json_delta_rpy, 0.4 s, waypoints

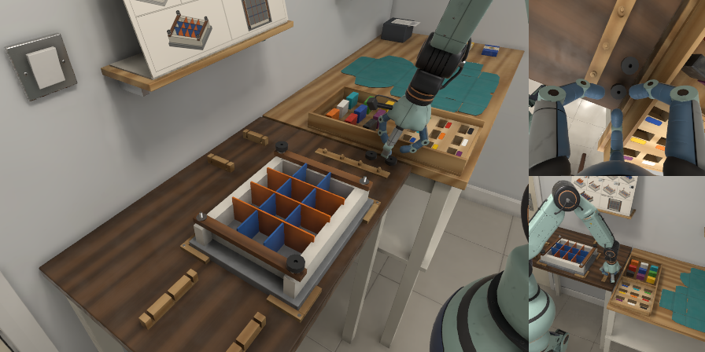R 292 -359 49, 21 -1 -98, -4 -100 0, 38, tips 0 -27 132, 24 14 132, -23 14 132. Base. Camera 115 436 554, 46 -65 -61, -82 -57 -2

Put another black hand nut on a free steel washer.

{"arm": {"position": {"x": -13.3, "y": -12.8, "z": -23.1}, "rotation": {"roll": -0.7, "pitch": -0.2, "yaw": 2.0}, "thumb": {"thumb_x": 0.0, "thumb_y": 0.1, "thumb_z": 0.0}, "index": {"index_x": 0.3, "index_y": -0.5, "index_z": 0.1}, "middle": {"middle_x": -0.7, "middle_y": 0.4, "middle_z": 0.3}}, "base": {"forward": 0.1, "left": 0.0, "turn_left": 0.0}}
